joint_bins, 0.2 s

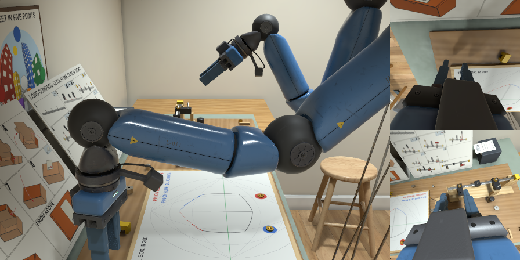R joints 14 5 146 11 -102 -7, 497 -270 241, 76 0 -65, 0 -100 1, 40. L joints 11 43 63 0 -107 -23, 659 332 70, 0 -1 -100, -21 -98 1, 32. Torso joints 676. Base. Camera 488 900 475, 3 -95 -32, -100 -3 -1

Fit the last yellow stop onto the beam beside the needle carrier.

124 128 129 124 127 129 109 130 128 126 129 129 127 86 128 128 94 128
